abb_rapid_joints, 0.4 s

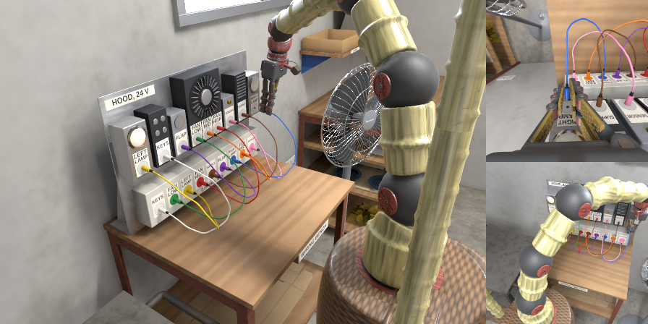R joints 35 18 18 77 8 58 -39, 603 -365 236, 19 1 -98, 1 100 1, 11. Torso joints 171. Camera -63 692 679, 53 -71 -47, -81 -58 -4
MoveAbsJ [35.3,17.6,18.1,77.0,8.0,58.3,-38.7], vmax, fine, tool0;
g_MoveTo 11.4;
Set_torso [171.3];

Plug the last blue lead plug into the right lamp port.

MoveAbsJ [35.0,18.5,17.9,76.1,8.1,58.2,-38.2], vmax, fine, tool0;
g_MoveTo 0.2;
